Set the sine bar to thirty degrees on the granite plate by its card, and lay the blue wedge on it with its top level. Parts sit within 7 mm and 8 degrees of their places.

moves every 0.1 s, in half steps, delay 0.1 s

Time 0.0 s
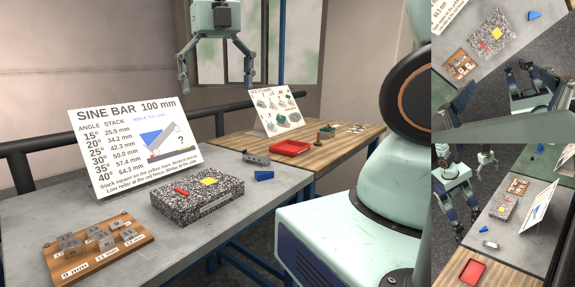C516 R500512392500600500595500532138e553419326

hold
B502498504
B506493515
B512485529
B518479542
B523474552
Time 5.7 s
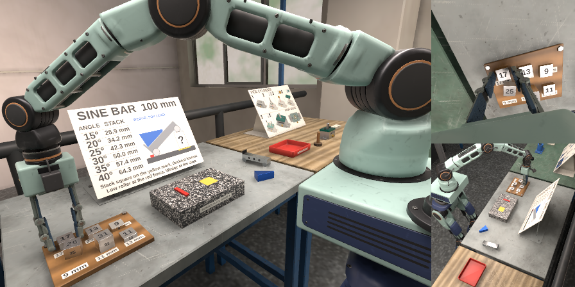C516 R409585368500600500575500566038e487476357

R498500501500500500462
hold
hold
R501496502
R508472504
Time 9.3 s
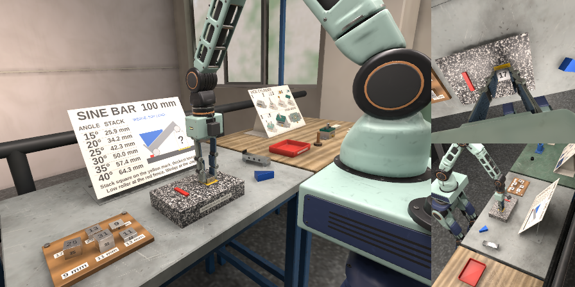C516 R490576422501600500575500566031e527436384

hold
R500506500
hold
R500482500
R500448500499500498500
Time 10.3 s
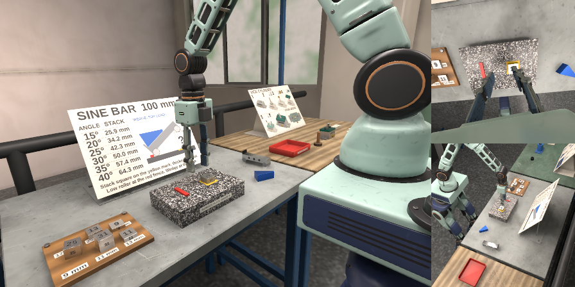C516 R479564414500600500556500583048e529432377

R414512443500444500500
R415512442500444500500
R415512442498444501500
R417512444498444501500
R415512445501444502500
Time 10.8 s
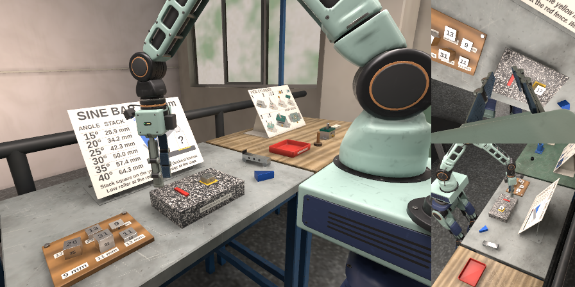C516 R455567399501600500506500600048e516440377

R415512442501444502500
R417510441500446503500
R417510444500446503500
R415512445500444503500
R427510451501452502500
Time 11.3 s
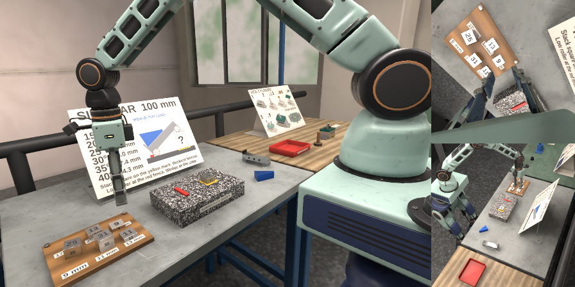C516 R430570382500600500449500586048e503453375

R444508461501464502500
R466504475498476501500
R486502490
hold
hold
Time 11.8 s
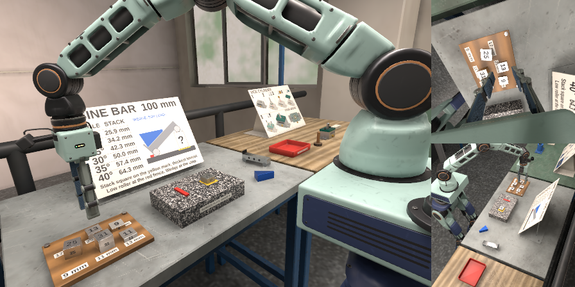C516 R421572376501600500433501574048e498459374

hold
R498524501501502502500
R498548501
R500552500500502500500
R500540500
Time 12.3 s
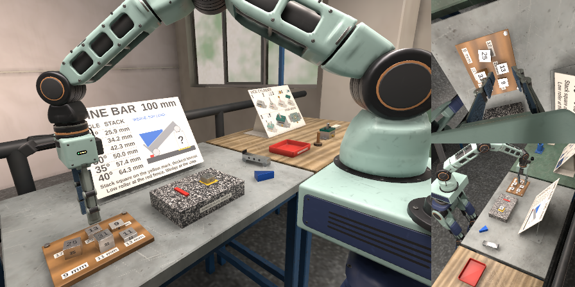C516 R421578376500600500434500575048e496463374

R500534500
R499530498
R500520500
R500506500
hold
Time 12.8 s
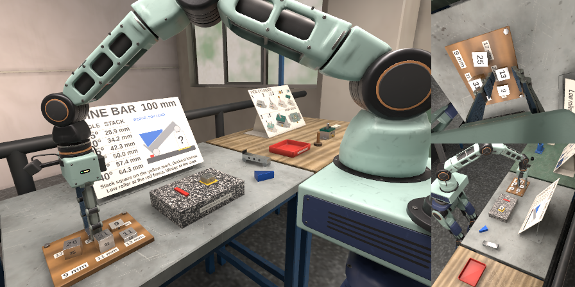C516 R421586376500600500434500575048e494466374

hold
R500500500500500500460
R500500500500500500460
R500500500500500500460
R500500500500500500460
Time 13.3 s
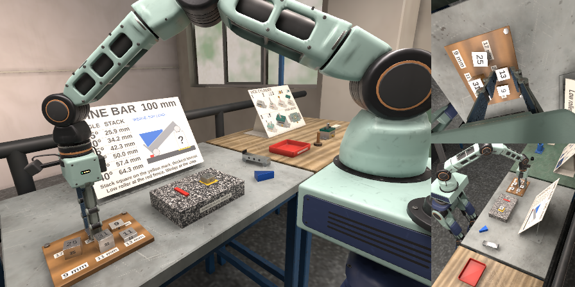C516 R421586376500600500434500575031e494466374

hold
hold
R500494500
R504470502
R513442508
R532426521
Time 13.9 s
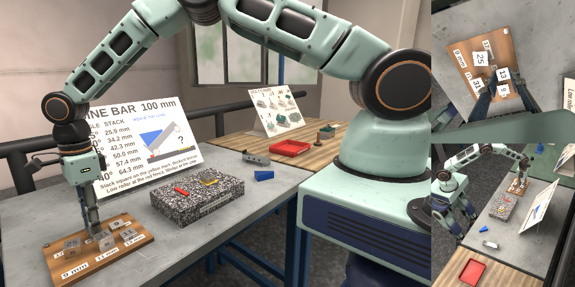C516 R422581376499600500434500575031e497461374

R553430534
R569454547
R580476554
R585492558
R585494558
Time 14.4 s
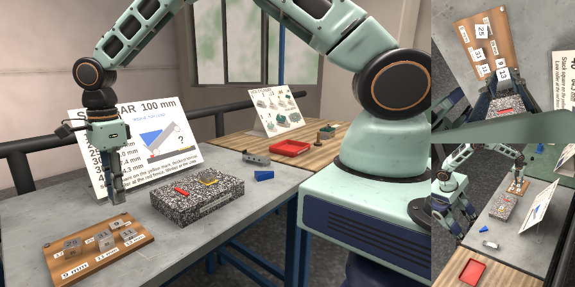C516 R439568388499600500434499575031e512446380

R587496558502500499500e550464512
R587496558
R585496555
R587496558
R585496558
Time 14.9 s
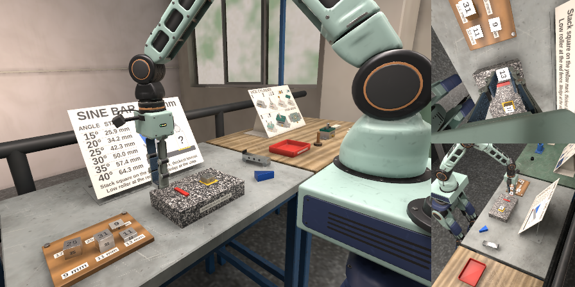C516 R463568403498600500435499576031e527436384

R585496558
R586496557
R581496553
R565496545
R547496533
